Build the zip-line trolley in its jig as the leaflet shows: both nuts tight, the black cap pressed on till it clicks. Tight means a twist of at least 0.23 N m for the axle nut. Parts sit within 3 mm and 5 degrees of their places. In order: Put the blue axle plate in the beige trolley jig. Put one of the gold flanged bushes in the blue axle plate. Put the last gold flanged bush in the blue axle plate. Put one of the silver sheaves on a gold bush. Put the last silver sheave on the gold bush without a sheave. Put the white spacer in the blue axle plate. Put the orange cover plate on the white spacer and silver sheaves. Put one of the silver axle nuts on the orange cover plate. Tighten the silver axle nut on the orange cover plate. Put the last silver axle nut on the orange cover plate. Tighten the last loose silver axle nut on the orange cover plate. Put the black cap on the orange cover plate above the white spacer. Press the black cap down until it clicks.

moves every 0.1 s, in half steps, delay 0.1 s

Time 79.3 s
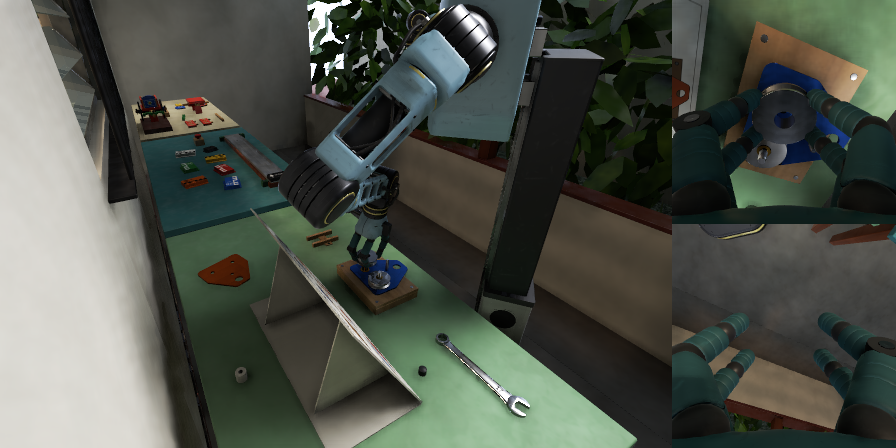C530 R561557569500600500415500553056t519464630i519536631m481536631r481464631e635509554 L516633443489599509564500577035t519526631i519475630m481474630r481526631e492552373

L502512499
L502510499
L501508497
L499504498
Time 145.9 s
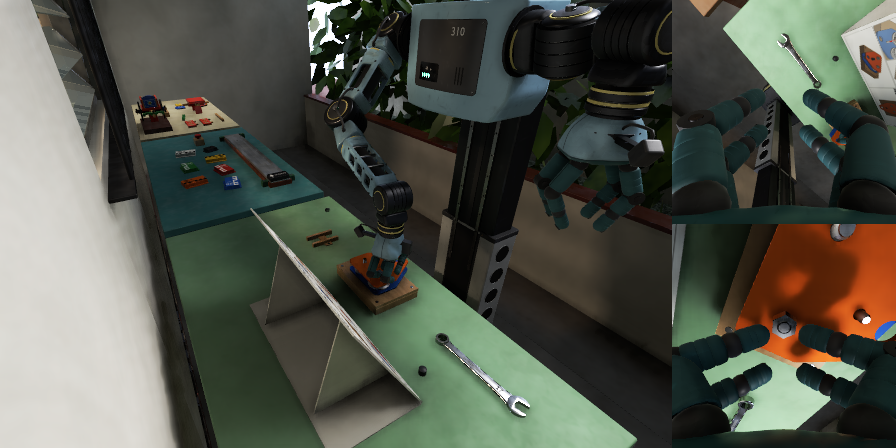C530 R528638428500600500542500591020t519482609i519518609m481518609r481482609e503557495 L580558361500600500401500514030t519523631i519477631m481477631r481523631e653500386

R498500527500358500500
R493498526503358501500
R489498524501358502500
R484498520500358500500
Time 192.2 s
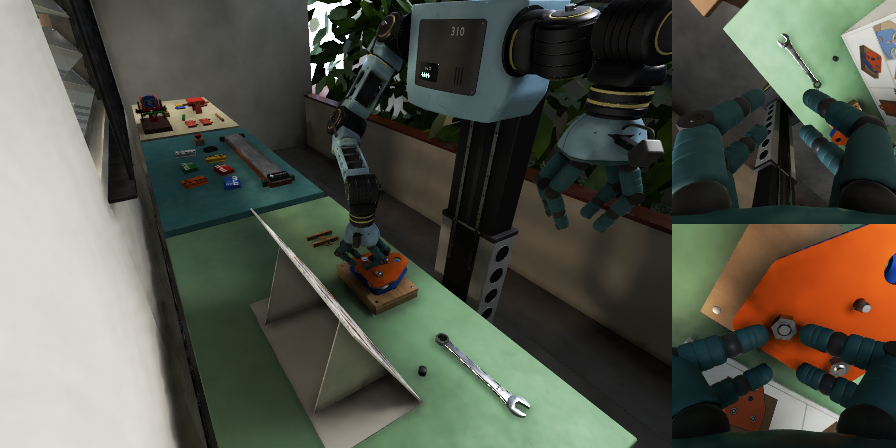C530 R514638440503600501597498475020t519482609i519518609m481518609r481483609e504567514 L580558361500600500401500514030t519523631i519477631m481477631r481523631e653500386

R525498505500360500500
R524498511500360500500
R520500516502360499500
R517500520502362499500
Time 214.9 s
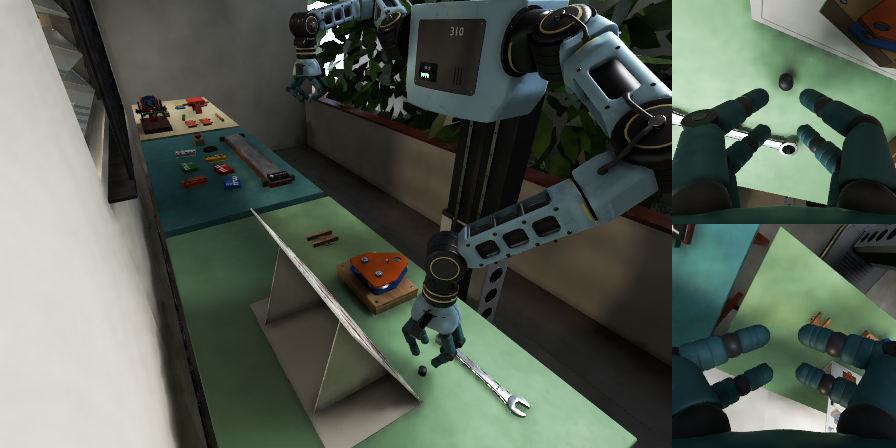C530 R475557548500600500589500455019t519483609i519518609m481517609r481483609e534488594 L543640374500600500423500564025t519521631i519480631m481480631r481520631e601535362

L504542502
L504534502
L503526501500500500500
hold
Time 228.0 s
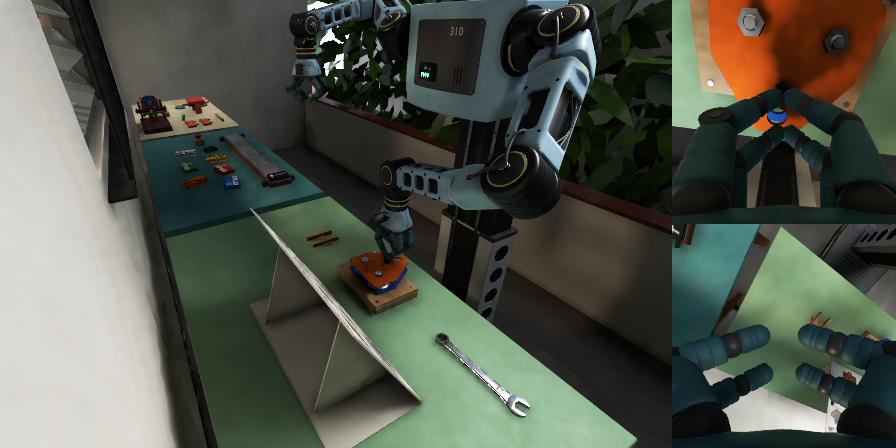C530 R475557548500600500589500455019t519483609i519518609m481517609r481483609e534488594 L533632446499600499437500578000t518507631i519492631m481494630r481506630e571556383

Lt500516501i500485501m500483501r500517501
Lt500517502i500484502
Lt500512501i500484502
Lt500504500i500494500
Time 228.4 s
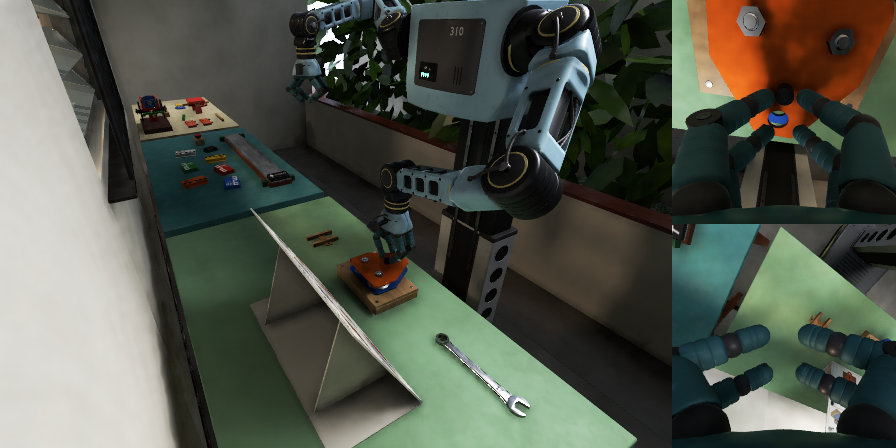C530 R475557548500600500589500455019t519483609i519518609m481517609r481483609e534488594 L533633446499600500437500578023t518521631i519481631m481481631r481519631e571556383

L504500500t500499500i500499500
Li500502500
hold
L502494499
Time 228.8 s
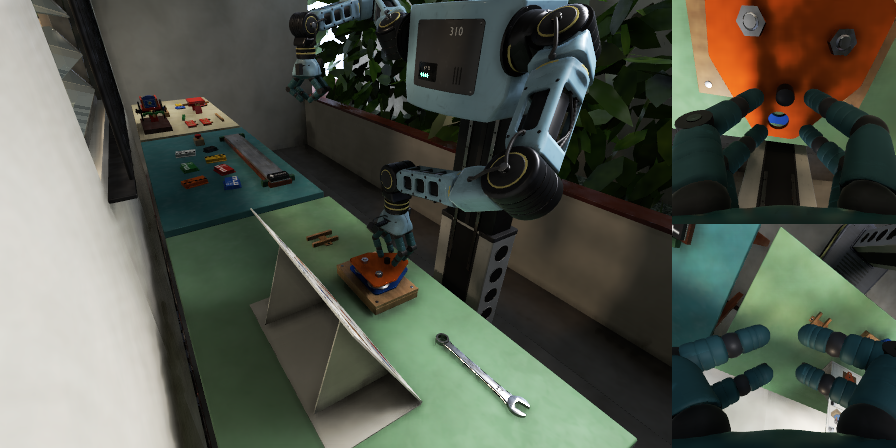C530 R475557548500600500589500455019t519483609i519518609m481517609r481483609e534488594 L533633446500600500437500578032t518524631i519476631m481477631r481523631e571556383

L502480499
L504460495
L512438485
L524422463
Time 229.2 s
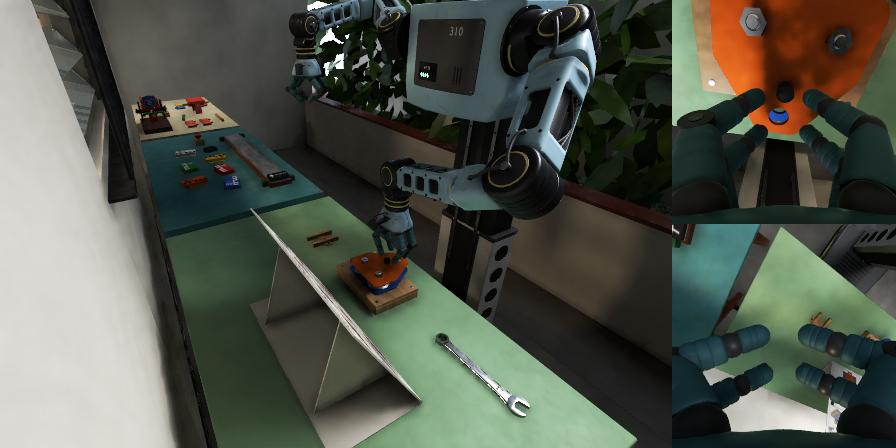C530 R475557548500600500589500455019t519483609i519518609m481517609r481483609e534488594 L533631446500600500437500578030t518523631i519477631m481477631r481523631e571555382

L541416431
L558420401499500498500
L570430384
L572442380
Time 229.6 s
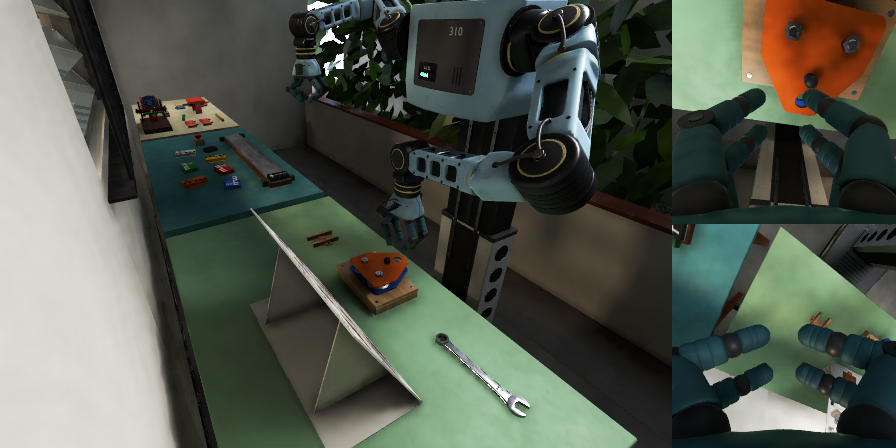C530 R475557548500600500589499455019t519483609i519518609m481517609r481483609e534488594 L539617436499600500437499578030t518523631i519477631m481477631r481523631e579547372

L567452390
L558462408
L544472431
L531482452
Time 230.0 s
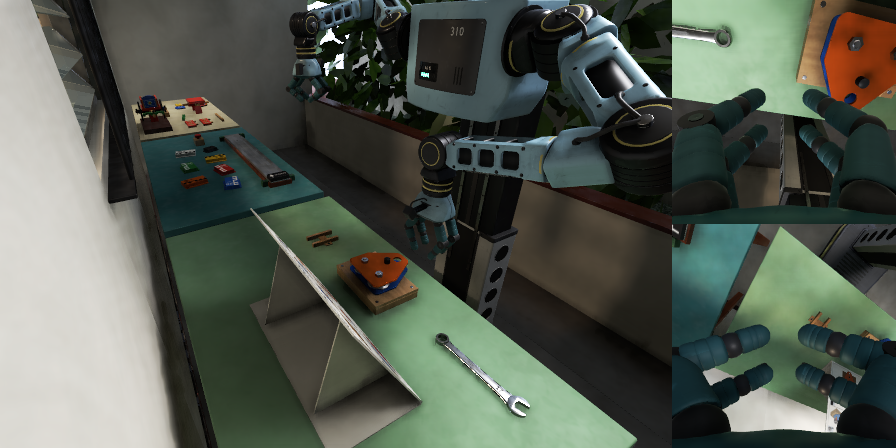C530 R475557548500600500589500455019t519483609i519518609m481517609r481483609e534488594 L549608417499600500437499578030t518523631i519477631m481477631r481523631e599534362

L518490472
hold
L503498498
hold
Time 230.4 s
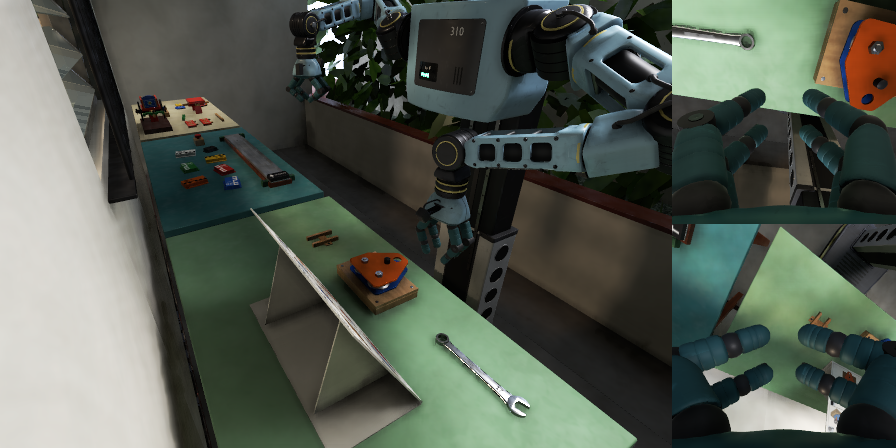C530 R475557548500600500589500455019t519483609i519518609m481517609r481483609e534488594 L553606411500600500437500578030t518523631i519477631m481477631r481523631e606529361

hold
hold
hold
hold
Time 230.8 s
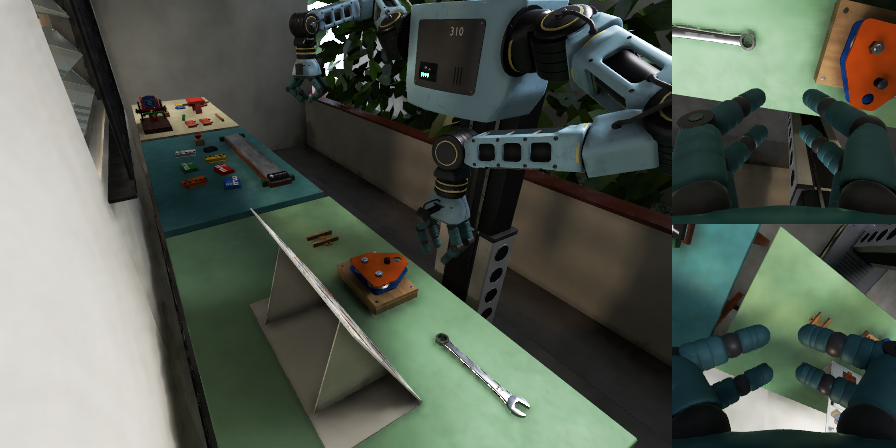C530 R475557548500600500589500455019t519483609i519518609m481517609r481483609e534488594 L553606411500600500437500578030t518523631i519477631m481477631r481523631e606529361

hold
hold
hold
hold
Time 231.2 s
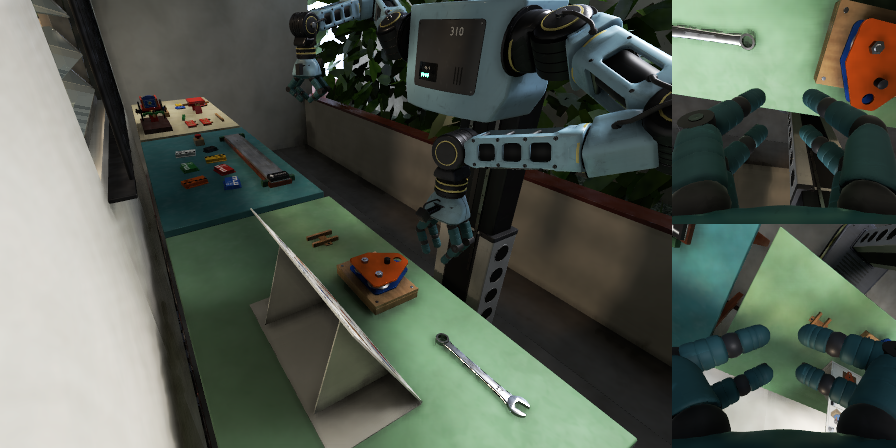C530 R475557548500600500589500455019t519483609i519518609m481517609r481483609e534488594 L553606411500600500437500578030t518523631i519477631m481477631r481523631e606529361

done
